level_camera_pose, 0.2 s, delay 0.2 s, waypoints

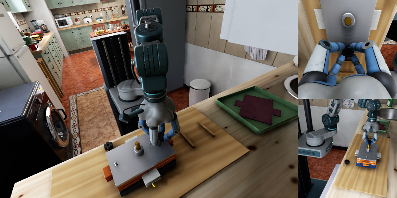R -6 376 314, 0 100 0, 29 0 96, 30, tips 0 -24 157, 23 0 158, 0 25 157, -20 0 157. Base. Camera 484, -7 58 82, 99 11 0
R498594329500600500529500596030t500500500i500500500m500500500r500500500 B500500500

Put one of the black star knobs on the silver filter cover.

R498595329500600500533500594016t500525487i464500476m500463476r532500479
